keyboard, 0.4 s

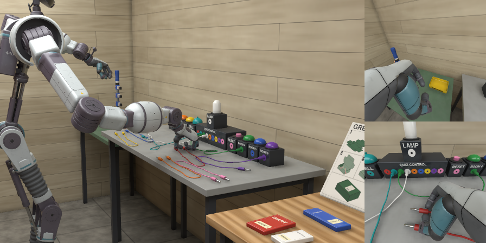R 8 551 2285, -21 87 44, 97 16 16, 9, tips 25 37 133, 26 78 135, 9 54 93. L -490 251 3032, 43 88 -18, -39 0 -92, 10, tips 25 -36 133, 26 -80 136, 8 -54 93. Base. Camera 553, 0 17 98, 100 1 0

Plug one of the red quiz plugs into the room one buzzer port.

R> x8 thumb 1 5 -2 index 1 -5 -3 middle 0 0 -5
